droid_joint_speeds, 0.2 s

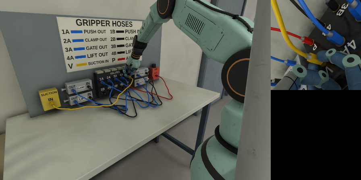R joints 16 48 67 18 37 -33, 695 -164 131, 40 4 -91, 91 9 41, 18, tips 0 27 100, 13 2 142, -11 1 142. Torso joints 281. Base. Camera -83 405 413, 72 -58 -37, -63 -78 -1

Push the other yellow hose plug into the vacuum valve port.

[0.00, 0.00, 0.00, 0.00, 0.00, 0.00, 0.98, 0.000, 0.000, -0.005, 0.015, -0.006, 0.007, 0.003, -0.006, -0.001, 0.000, 0.000, 0.000, 0.00]
